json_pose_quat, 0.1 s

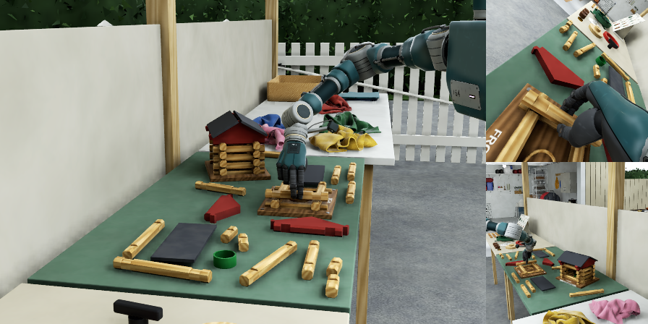R 448 -213 56, -1 2 -100, 34 94 2, 17, tips 15 31 124, 23 63 125, 6 63 125, -10 43 56, -22 42 51. Base. Camera 811 1352 524, -13 -96 -23, -99 14 -1
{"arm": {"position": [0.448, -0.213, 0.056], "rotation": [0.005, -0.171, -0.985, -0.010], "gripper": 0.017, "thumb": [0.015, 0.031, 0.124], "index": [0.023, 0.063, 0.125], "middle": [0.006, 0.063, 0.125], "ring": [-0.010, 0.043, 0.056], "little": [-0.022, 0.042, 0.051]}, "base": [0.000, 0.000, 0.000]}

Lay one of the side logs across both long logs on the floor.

{"arm": {"position": [0.448, -0.213, 0.050], "rotation": [0.006, -0.171, -0.985, -0.010], "gripper": 0.002, "thumb": [0.017, 0.050, 0.117], "index": [0.022, 0.053, 0.122], "middle": [0.006, 0.054, 0.121], "ring": [-0.011, 0.042, 0.056], "little": [-0.021, 0.041, 0.052]}}
